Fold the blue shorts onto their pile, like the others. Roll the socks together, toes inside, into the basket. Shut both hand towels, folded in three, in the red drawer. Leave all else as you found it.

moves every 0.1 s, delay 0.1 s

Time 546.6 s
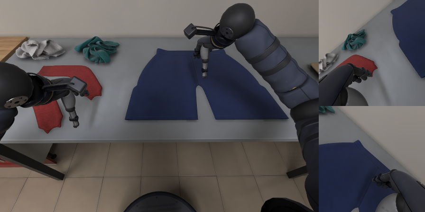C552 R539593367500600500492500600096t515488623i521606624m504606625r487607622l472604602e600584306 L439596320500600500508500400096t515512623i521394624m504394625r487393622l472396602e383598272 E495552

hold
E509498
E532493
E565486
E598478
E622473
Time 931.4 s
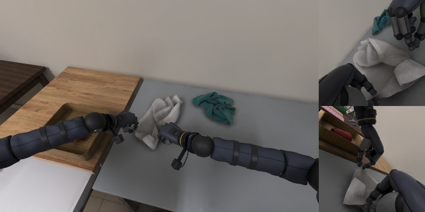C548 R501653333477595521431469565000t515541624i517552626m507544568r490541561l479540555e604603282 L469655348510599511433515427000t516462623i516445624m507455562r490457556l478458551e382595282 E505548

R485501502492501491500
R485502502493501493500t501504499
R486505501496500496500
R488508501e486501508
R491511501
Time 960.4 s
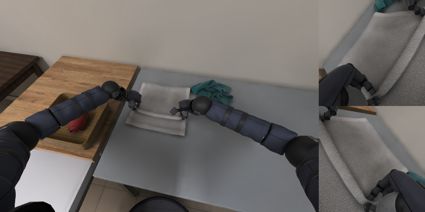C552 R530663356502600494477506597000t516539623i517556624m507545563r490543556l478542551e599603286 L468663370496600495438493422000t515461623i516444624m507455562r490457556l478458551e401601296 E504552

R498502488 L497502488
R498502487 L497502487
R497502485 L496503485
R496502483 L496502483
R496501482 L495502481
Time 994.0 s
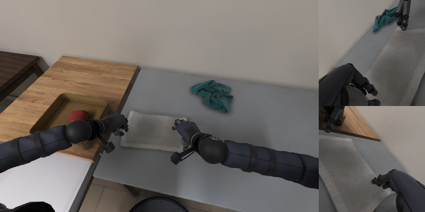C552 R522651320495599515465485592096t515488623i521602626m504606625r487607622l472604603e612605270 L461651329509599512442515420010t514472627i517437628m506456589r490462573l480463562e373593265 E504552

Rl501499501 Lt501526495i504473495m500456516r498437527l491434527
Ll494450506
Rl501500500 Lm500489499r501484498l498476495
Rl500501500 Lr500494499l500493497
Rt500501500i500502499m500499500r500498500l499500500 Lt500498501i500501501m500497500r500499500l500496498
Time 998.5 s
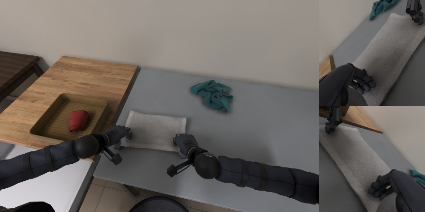C552 R521663314496599514470486594037t515521624i521573626m504573625r488573622l472575609e610612264 L461664322505600508450509414038t515480624i521427625m504427625r488426622l472424610e376601261 E504552

Rt501510498i500494499m500497500r500494500l500494500 Lt501487498i500507499m500503499l500506500
R500503500498500499500t501514497i500491498m500496499r500495500l500495500 L500503500499500501500t501482496i500509498m500504499
Rt501514496i500491498m500496499 Lt501486497m500505499r500503500l500503500
Rt500511497i500492498m500496499r500496500l500498500e500497504 Lt501491498i500506499m500505500r500503500l500503500
R501502499498500500500i500494499m500496500l500497500 Li500505500m500504500r500504500l500504500
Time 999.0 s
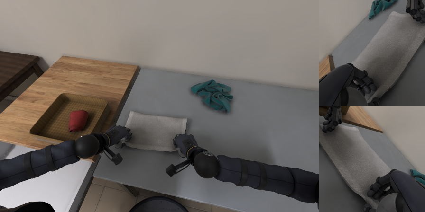C552 R521663314496599513470487594011t516539620i521563624m504568624r488566622l472567609e609612265 L461664322504600507449508414011t516461621i521436623m504433624r488434622l472432610e377601261 E504552

R501503499r500497500 Lt500496500i500505500m500504500r500504500l500504500
R501503500498500499500t500503500i500496499m500497500r500497500l500497500 Lt500496499i500505499m500504499r500504500l500504500
Ri500495499m500497500r500497500 Lt500496499i500505499m500505499r500504500l500504500
R501503499498501499500t500504499i500495499m500497500r500497500l500498500 Lt500496499i500505499
R501503499497501499500i500495499m500497500r500497500l500498500 Lt500496499m500503500r500502500
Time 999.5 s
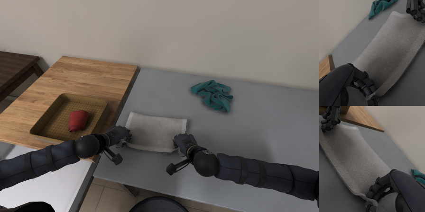C552 R521663314497599511470489595006t516541621i521560624m504564624r488563622l472564609e609611266 L461664322504600507449508414004t516459621i521440624m505439624r488440622l472438610e377601261 E504552

Rt500504499i500494499m500497500r500497500l500498500 L499501500499500500500t500495499i499506499m500503500r500502500l500502500
R502504499498500500500t500505499m500497500 Lr500502500
R502504499498500500500r500497499l500498500 Lt501494498i500506498m500503499r500502500l501502500
R501504499498500499500t500506498i499494498m500497499r500496499 L499501500499500501500t501493498i500507498m500504500r500502500l501502500
R501504499497500499500i499493498m500497499l501498500 Lr500502500
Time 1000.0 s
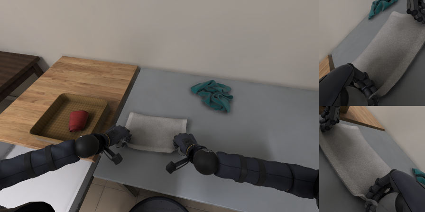C552 R521663314497600509470491595004t516541621i521559624m504562624r487560622l472561609e609611267 L461664322504600506449508414003t516458621i521440624m505441624r488443622l473441610e377601261 E504552

Rt500507498 Ll500502500
Rm500498500 Lt501492497i499508498m500504499r500502500
Rm500498500l500499500
Rm500497500r500497500 Ll500501500
Rt500507497i500492498l500499500 Lt501491497i500509498r500501500
Lm500504499l500501500
Rt500508497r500497499l500499500 Li500509497r500501500l500501500
Lt501489496m500504499r500501500l500502500
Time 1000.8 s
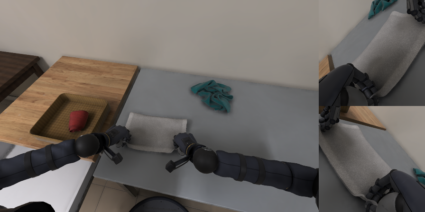C552 R521663314497600507469492595003t516541622i521559625m504560624r487558622l473558609e609611267 L461664322504600506449507414002t516459622i521442625m504443625r488446622l472444610e377601261 E504552

R502504498i500492498 Li499509497r500501500
R502502498r500497500 L499499500
R502498499t500509497m500497500 L499496501
R502494501l500499500 L500491503m500504498r500501500
R502489502t500510496i499492497m500497499r501497499 L501487504
R502486504501501500500t500511496i499491497m500497499l500498500 L501486503501501500500i500510497
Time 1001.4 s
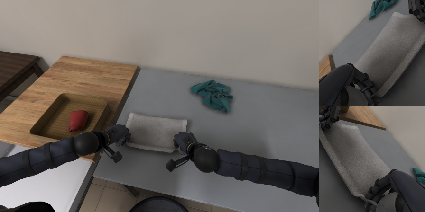C552 R522660314498600506470493595003t516541622i521558625m504559625r487555622l472557609e609610268 L461661323504600506449507414001t515459622i521441626m504443625r488448622l472446610e376600262 E504552

R502486504502501500500 L500486504502502499500
R501488505503501501500r500499500 L500487505503503498500m500504499
R501488506503501501500 L501488506503503498500t501489496
R502488507503501501500i500490497 L501488507503503498500i499510496l500501500
R503488508503501501500m500496499 L501488508502503498500t501488496
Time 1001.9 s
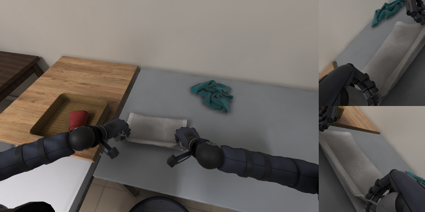C552 R522654317497599511472489595002t516541622i521558625m504558625r488554622l472555609e610609269 L462654325507599510446512417001t516459622i521442626m504444625r488448622l472446610e375597263 E504552

R503489508503501501500r500499500 L502489509502503498500m500504498r500501500
R502490508503501500500t500512496l500499500 L502490509503503499500
R502492508503501500500 L501491508503503499500i499511496
R501494506i499490496 L501494505
Ri499489496m500496498r500499500l500499500
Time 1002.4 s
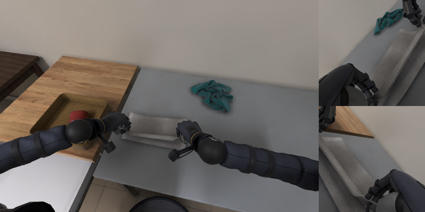C552 R523648322496599516473483595002t516541623i521558626m504558625r488553622l472555609e611607270 L463648330510599514442517421001t516458623i521441626m504444625r488449622l472446610e374594265 E504552

L500500501
hold
L500500500
R501499500 L500499501
R501495503501501501500e502496504 L501495504501501499500
R501491507 L501491509
R502486510501501500500 L501486515501501499500
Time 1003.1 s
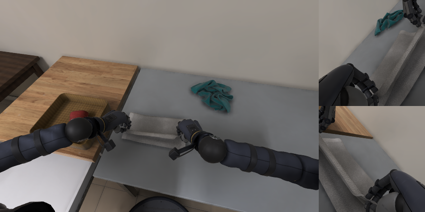C552 R523646323495598517474482595002t516542623i521558626m504558625r488552622l472554609e611605271 L463647332511598515441518421001t516458623i521441626m504444625r488449622l472446610e374593266 E504552

R502482512502501500500 L502482518501501499500
R503479514503501501500 L503478520502501499500
R504477516503501501500 L503476522502501498500
R504475517503501500500 L503475522502501498500e503492515
R503475517503501500500 L503475522503501498500e503491515
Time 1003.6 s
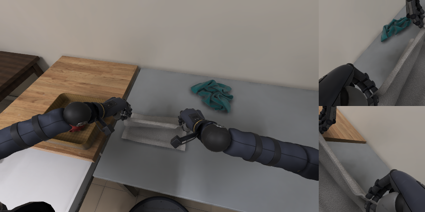C552 R525635330494597522476478595002t516542623i521559626m504558625r488552622l472554609e612601276 L464635343514598517440522423001t516458623i521441626m504444625r488449622l472446610e375590273 E504552

R503475517503501501500 L503475521503501498500e503494512
R504474518504501501500 L503474520504501497500
R505473518505500501500 L503473519504500497500
R505473517505500502500 L503473519504500497500
R505472518505500502500e503486507 L504472519504500497500
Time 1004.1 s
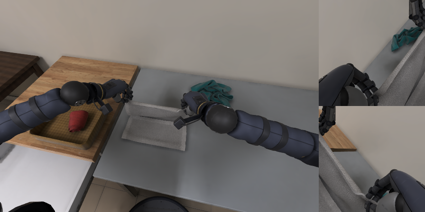C552 R527621341493595529477470593001t516542623i521559626m504558625r488552622l472554609e613596280 L466621354519596523441530425001t516458622i521441626m504443625r488449622l472446610e378588280 E504552

R504473518505500501500e503486508 L504472518504500497500
R504472519505500501500 L503472517504500497500
R505472518505500501500 L503472517505500496500
R505471518506500501500 L504471517505500496500
R505471518506500501500 L504471517504500497500
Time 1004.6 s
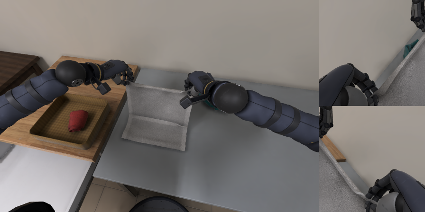C552 R529605351491592538478461590001t516542623i521559626m504558625r488552622l472554609e614589283 L469605364525592531443539428000t516458622i521441626m504443625r488449622l472446610e380586286 E504552

R504472517505500501500 L504472518504500497500
R504472517504500501500 L503472518504500497500
R504472517504500501500e500486507 L503471517503500497500
R504471517504500501500 L503471516503500497500
R504471516504500501500 L503471516504500498500
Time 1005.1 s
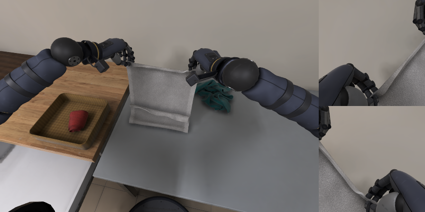C552 R532590361489588546479453586001t516542623i521559626m504558625r488552622l472554609e613582287 L471589374530588536445547431000t516457622i521441626m504443625r488449622l472446610e385583293 E504552

R504471515504500501500 L503471516503500498500
R504471516504500501500t501511496 L503471516503499498500
R504471516504500501500 L504471516504499497500
R504470516504500501500 L503471516504500497500
R504471516504500501500 L503471516503500498500
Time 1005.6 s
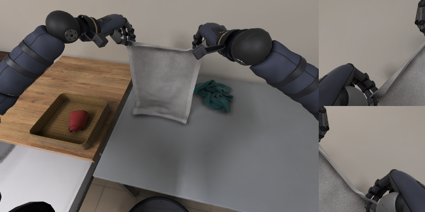C552 R533575369488585551480448583001t516542622i521559626m504558625r488552622l472554609e612577291 L473575383533585542447553433000t516457622i521441626m504443625r488449622l472446610e389580299 E504552

R504471516504500501500e497486507 L503471516503500498500e510487513
R504471516505501501500e496487507 L503471516503500497500
R504471516504501501500e494488508 L503471516503500497500
R504471516504500501500e495487507 L503471517503500498500
R504471517504500501500 L504471517503500498500
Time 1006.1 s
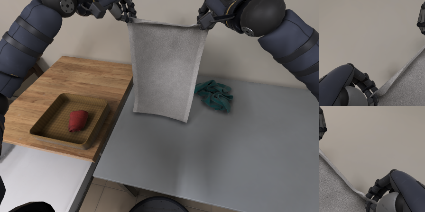C552 R536557380486581558481441578001t516543622i521559626m504558625r488552622l472554609e609569296 L475557393537580546450559437000t516457622i521441626m504443625r488449622l472446610e397572308 E504552

R504472517503500501500 L504471517503500498500
R504471516503500501500 L503471516503500498500
R504471516504500501500 L503472516503499498500
R504474515504500501500 L503474515503499498500
R503477513503500501500 L503476513503500498500
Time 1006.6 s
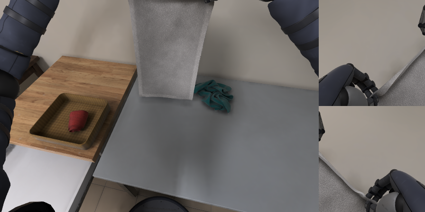C552 R538541389485576563482436574001t516543622i521559626m504558625r488552622l472554609e604562300 L477541403540577550452564440000t516457622i521441626m504443625r488449622l472446610e406564314 E504552

R503481511502500500500 L502481511
R502486508502500500500 L501486508502500499500
R501492504 L501493504
L500497501
hold
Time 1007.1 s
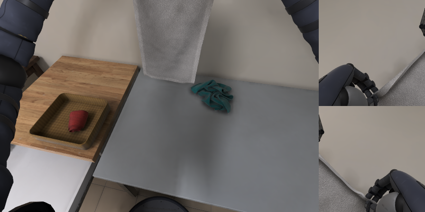C552 R539533394484575565482433572001t516543622i521559626m504558625r488552622l472554609e602559302 L478534407542574552453567442000t516457622i521441626m504443625r488449622l472446610e410561316 E504552

hold
hold
E500490
E500471
E500453
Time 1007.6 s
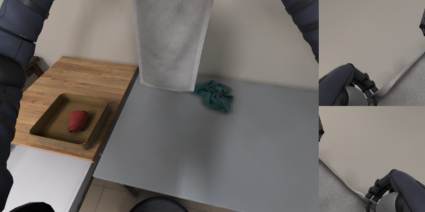C551 R539534394484575565482433572001t516543622i521559626m504558625r488552622l472554609e602559301 L478534407542574552454567442000t516457622i521441626m504443625r488449622l472446610e410561316 E504551

E500453
hold
hold
hold
hold
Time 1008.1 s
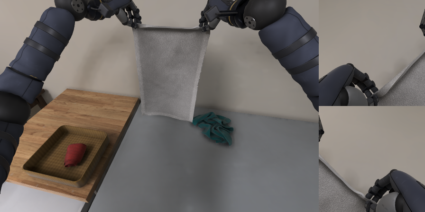C541 R539537393484575565482433572001t516543622i521559626m504558625r488552622l472554609e602563301 L478537406542574552454567442000t516457622i521441626m504443625r488449622l472446610e409565315 E504540

hold
hold
hold
hold
hold
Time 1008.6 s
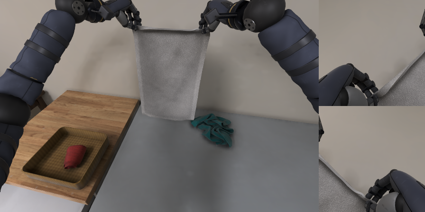C540 R539537393484575565482433572001t516543622i521559626m504558625r488552622l472554609e602563300 L478537406542574552454567442000t516457622i521441626m504443625r488449622l472446610e409565315 E504540

hold
hold
hold
hold
hold
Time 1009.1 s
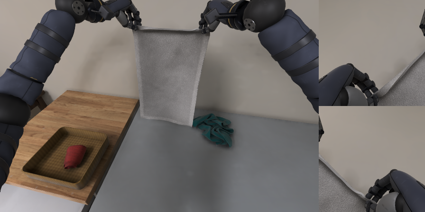C540 R539537393484575565482433572001t516543622i521559626m504558625r488552622l472554609e602563300 L478537406542574553454567442000t516457622i521441626m504443625r488449622l472446610e409565315 E504540

hold
hold
hold
hold
hold
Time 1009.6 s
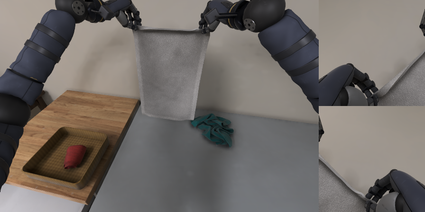C540 R539537393484575565482433572001t516543622i521559626m504558625r488552622l472554609e602563301 L478537406542574553454567442000t516457622i521441626m504443625r488449622l472446610e409565315 E504540

hold
hold
hold
hold
hold
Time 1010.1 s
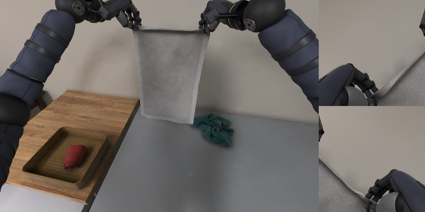C540 R539537393484575565482433572001t516543622i521559626m504558625r488552622l472554609e602563301 L478537406542574553454567442000t516457622i521441626m504443625r488449622l472446610e409565315 E504540

hold
hold
hold
hold
hold
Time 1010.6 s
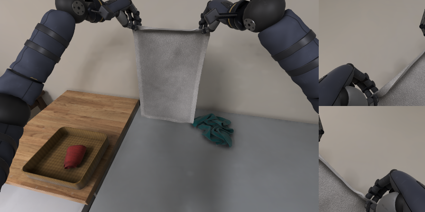C540 R539537393484575565482433572001t516543622i521559626m504558625r488552622l472554609e602563301 L478537406542574552454567442000t516457622i521441626m504443625r488449622l472446610e409565315 E504540

hold
hold
hold
hold
hold
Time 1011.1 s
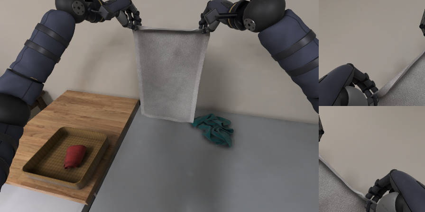C540 R539537393484575565482433572001t516543622i521559626m504558625r488552622l472554609e602563301 L478537406542574553454567442000t516457622i521441626m504443625r488449622l472446610e409565315 E504540

hold
hold
hold
hold
hold
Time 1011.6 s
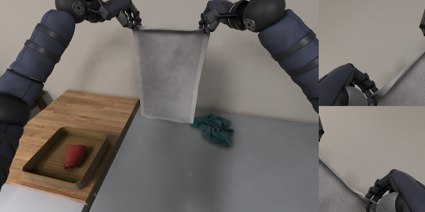C540 R539537393484575565482433572001t516543622i521559626m504558625r488552622l472554609e602563301 L478537406542574552454567442000t516457622i521441626m504443625r488449622l472446610e409565315 E504540

hold
R500504499 L500504499
R500510499 L500509499
R500514498 L499514498
R499516497e505508496 L499517497
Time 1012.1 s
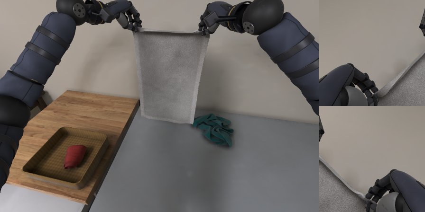C540 R539540393484575565482433572001t516543622i521559626m504558625r488552622l472554609e603565300 L478540406542574553454567442000t516457622i521441626m504443625r488449622l472446610e408567314 E504540

R499518495e506509495 L498519495
R499518492e507510494 L498519493
R498519490 L498518490499500500500
R498517488 L498516487
R497516485499500500500 L497515485
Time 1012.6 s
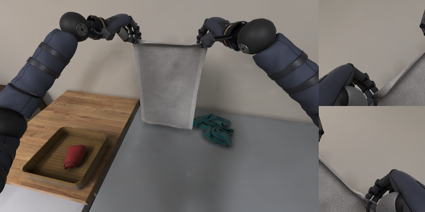C540 R538551389484574565482433572001t516543622i521559626m504558625r488552622l472554609e607571296 L477550402541575552454567441000t516457622i521441626m504443625r488449622l472446610e403574310 E504540

R496514482 L496515483
R496514481499500500500 L495514482e483507487
R496515482 L496514481499500501500
R496515483499500499500 L496515482
R497515484498500499500 L497516484498500501500
